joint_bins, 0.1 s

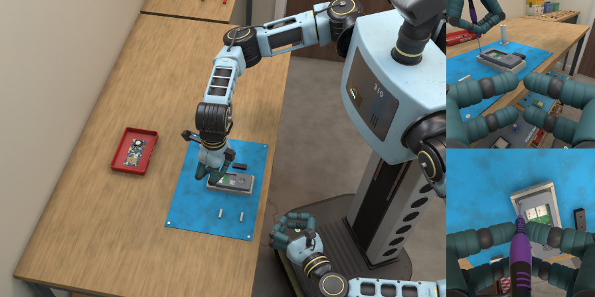R joints 74 17 -73 83 -105 100 20, 491 -34 76, -3 1 -100, -73 -68 1, 3, tips 18 -10 107, 19 9 107, -19 5 109, -19 -4 109. L joints -8 63 -18 112 145 -55 -10, 374 142 76, 11 -99 -12, -99 -11 0, 3, tips 19 10 109, 19 -10 109, -19 -10 109, -19 10 109. Torso joints 653. Base. Camera 707 680 1135, -19 -59 -79, -95 31 0

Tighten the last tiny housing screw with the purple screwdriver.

126 126 131 126 125 129 156 0 128 128 128 128 128 128 128 128 128 128 128 128 128 128 128 128 128 128 128 7 128 128 128 128 128 128 128 128 128 128 128 128 128 128 128 128
